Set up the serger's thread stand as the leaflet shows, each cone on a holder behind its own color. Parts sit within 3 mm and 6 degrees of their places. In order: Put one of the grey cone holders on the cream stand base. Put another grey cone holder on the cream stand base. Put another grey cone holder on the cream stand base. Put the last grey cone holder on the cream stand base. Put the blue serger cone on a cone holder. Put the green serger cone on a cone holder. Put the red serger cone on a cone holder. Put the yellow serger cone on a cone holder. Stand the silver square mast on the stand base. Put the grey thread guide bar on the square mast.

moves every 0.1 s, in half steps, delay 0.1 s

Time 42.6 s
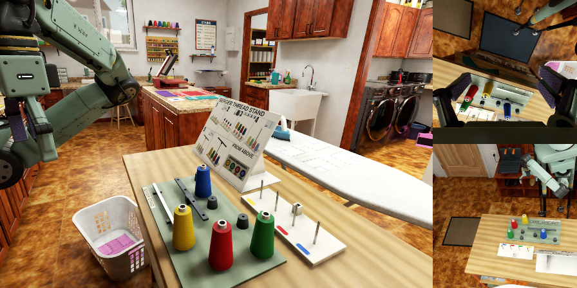C521 R428541345500600500427500568120e432523424

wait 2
R505502504500498500500
R512504509498492501500
R517506515497486500500
R524506522496482501500e485504532
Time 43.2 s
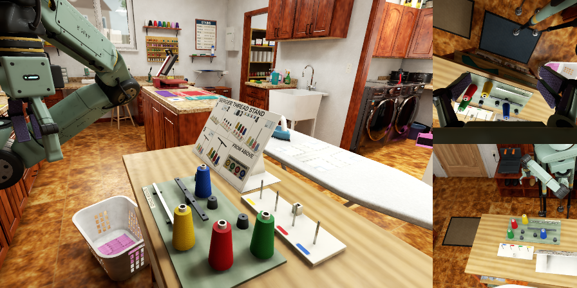C521 R430541346500600499423500564120e431524426

R532508528494478499500e481506540
R538512536494472499500e477508548
R543514545493468501500e473512554
R546514553493462501500e466512560
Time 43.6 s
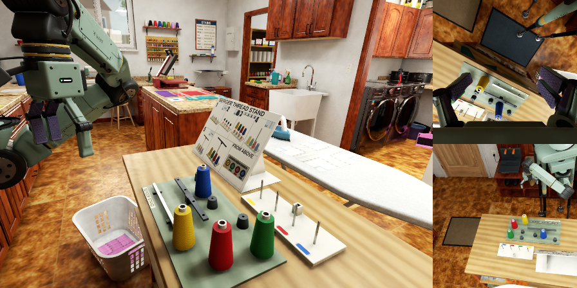C521 R437544353500600495413503549120e427525436

R551516562492458499500e458514566
R554518572490454497500e449516571
R552520583489452499500e441520574
R551520592489448499500e433520573
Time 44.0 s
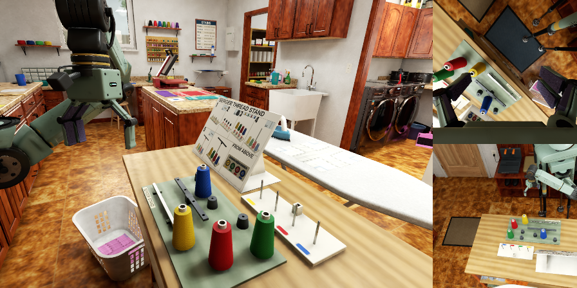C521 R448547368503599488402506518120e416529450

R546520598490446497500e425518569
R541520608489446496500e416520568
R537522619488444494500e405520567
R527522626488442494500e397520560
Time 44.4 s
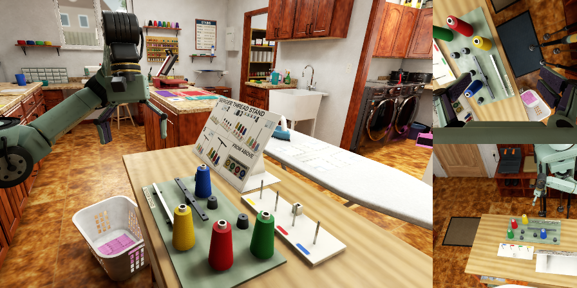C521 R456552390511598483403508479120e399533464

R518522630489440496500e391520552
R509522635489440493500e388524545
R500520637489440493500e386524536
R490520637489442493500e381522527
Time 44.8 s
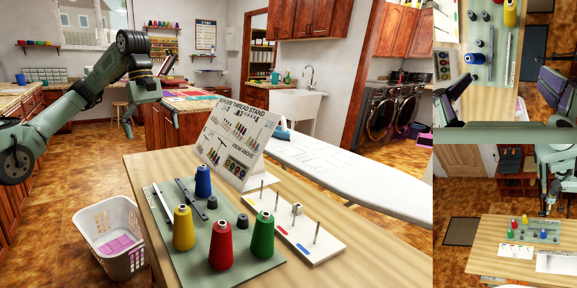C521 R458556418523595482421508439120e376538473

R479520636491444492500e381520517
R468520631491444492500e382520508
R460518625491446492500e388518499
R455516618493448491500e393520492
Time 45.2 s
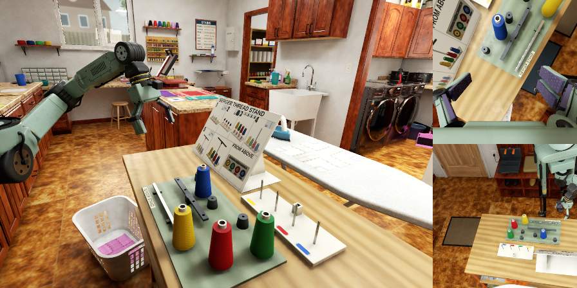C521 R452560445535593486452506413120e352543475

R449516611494452492500e398520486
R443516603494454492500e403516479
R443514593497458492500e413514476
R444512581497464492500e422514475
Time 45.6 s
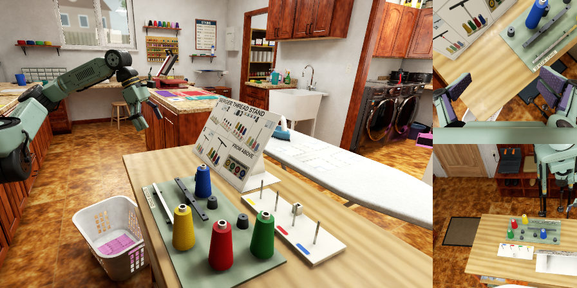C521 R442563465543590494480503402120e336546472

R446512570495468494500e432514474
R451508561496470495500e440512476
R455506550498474494500e452510477
R462506540499480496500e458508479
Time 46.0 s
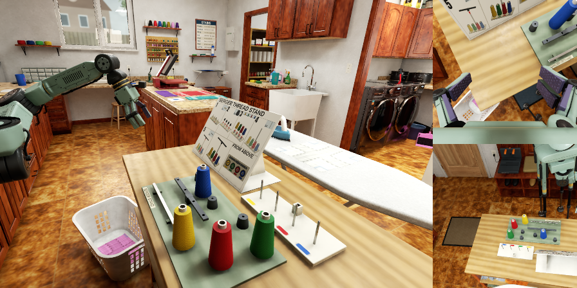C521 R430565480548587503505501400120e319549466

R471506531499484496500e471502482
R479504522499490498500e480502488
R490502510500494500500
hold
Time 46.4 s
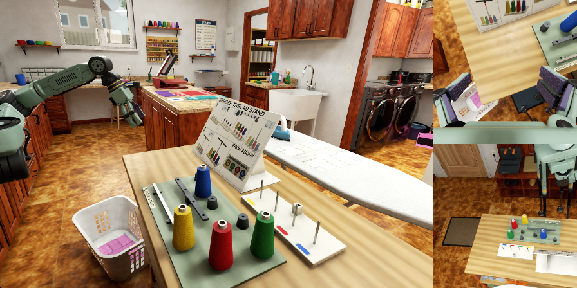C521 R426566484550587506513500401120e314550463

R500500500
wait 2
B501500498
B504498489
B510496473
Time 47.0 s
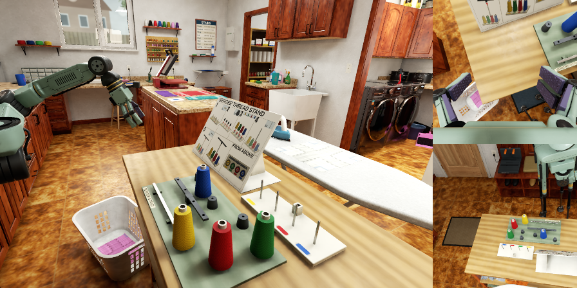C521 R426566484550587507513500401120e316550464

B517493456
B522490442
B525489435
B525489433
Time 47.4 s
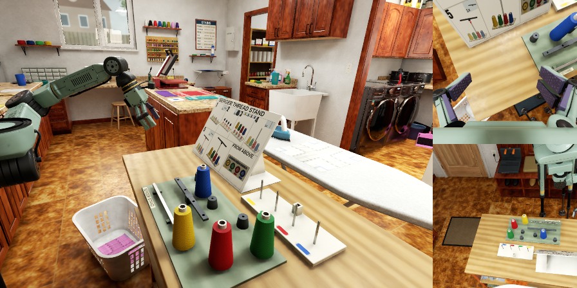C521 R451567473550587500500500400120e342550467

B525489433
B522490441
B518492452
B512495467
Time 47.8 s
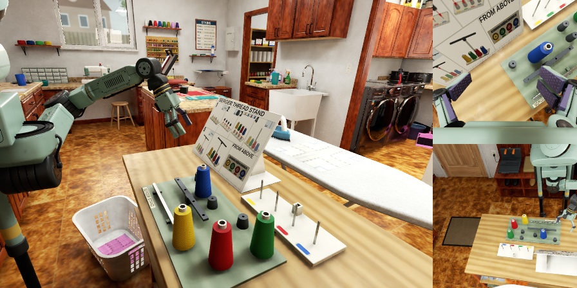C521 R481567452549587491482500402120e371550466

B506498484
hold
hold
hold
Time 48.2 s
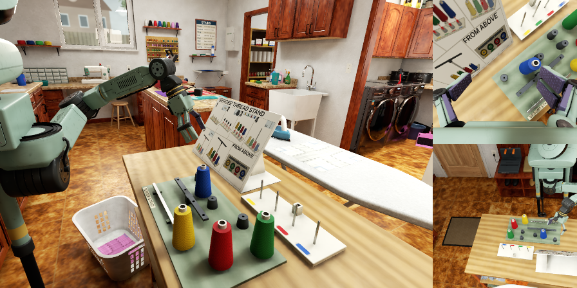C521 R487566446549587489478500403120e376550465

hold
R498510501500500500460
R495522504500500500460
R492548503500500500460
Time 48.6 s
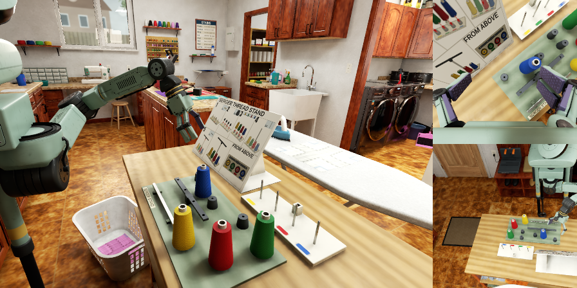C521 R487568446549587489478500403118e375551465

R494568502500500500460
R495582504500500500460
R497582502500500500460
R497578500500500500460
